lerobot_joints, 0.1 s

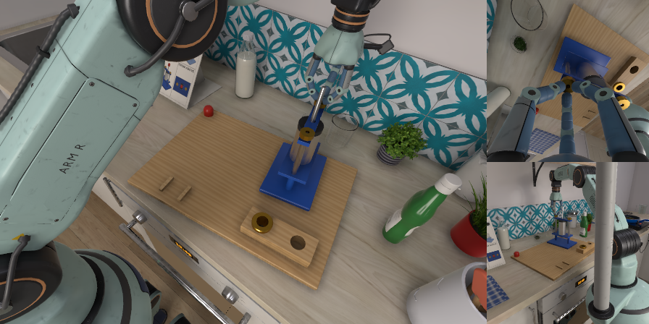R joints 16 36 54 1 84 159, 588 -162 253, 0 -1 -100, -100 -9 0, 12, tips 0 -13 147, 12 9 148, -13 5 148. Torso joints 300. Base. Camera 72 -299 590, 54 36 -77, 60 -80 5
{"j1.pos": 15.6, "j2.pos": 35.9, "j3.pos": 54.2, "j4.pos": 1.4, "j5.pos": 83.9, "j6.pos": 159.4, "grip.pos": 8, "thumb_x.pos": 0.0, "thumb_y.pos": -13.2, "thumb_z.pos": 147.4, "index_x.pos": 11.6, "index_y.pos": 8.9, "index_z.pos": 147.9, "middle_x.pos": -13.0, "middle_y.pos": 5.4, "middle_z.pos": 147.8, "t1.pos": 300.2, "forward.pos": 0.0, "left.pos": 0.0, "turn_left.pos": 0.0}

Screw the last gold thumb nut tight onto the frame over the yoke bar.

{"j1.pos": 15.6, "j2.pos": 35.9, "j3.pos": 54.0, "j4.pos": 1.5, "j5.pos": 84.0, "j6.pos": 134.3, "grip.pos": 5, "thumb_x.pos": 0.0, "thumb_y.pos": -11.8, "thumb_z.pos": 147.2, "index_x.pos": 9.6, "index_y.pos": 5.9, "index_z.pos": 146.9, "middle_x.pos": -10.0, "middle_y.pos": 5.4, "middle_z.pos": 146.9, "t1.pos": 300.3, "forward.pos": -0.2, "left.pos": 0.1, "turn_left.pos": 0.0}
